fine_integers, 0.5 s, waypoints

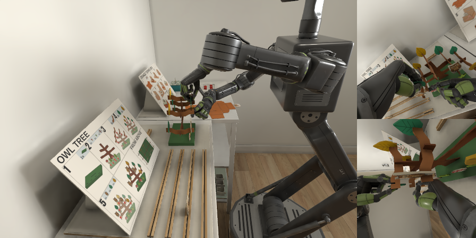R 404 14 172, -34 86 37, 67 50 -55, 0, tips 33 78 95, 29 110 121, 5 40 64, -10 37 59, -22 37 55. L 462 41 232, 3 4 -100, -99 -14 -3, 0, tips 15 -38 124, 23 -51 125, 6 -52 125, -10 -43 56, -22 -42 51. Base. Camera 320 880 554, 21 -87 -44, -98 -20 -7
40423,1399,17180,-9536,-7389,-4921,0,3317,7764,9456,2860,10964,12140,542,3992,6408,-970,3749,5876,-2189,3729,5469,46206,4100,23209,-23322,20317,109,0,1490,-3816,12371,2329,-5128,12529,596,-5152,12466,-1042,-4295,5561,-2212,-4204,5063,0,0,0

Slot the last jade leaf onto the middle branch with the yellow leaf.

40390,1506,17185,-9691,-7465,-4968,0,3330,7847,9394,2907,10930,12138,539,3994,6400,-963,3708,5925,-2161,3732,5498,46206,4100,22609,-23323,20335,59,0,1608,-5057,11973,2170,-4450,12248,523,-4509,12118,-1064,-4325,5552,-2124,-4078,5191,-12,-50,-4
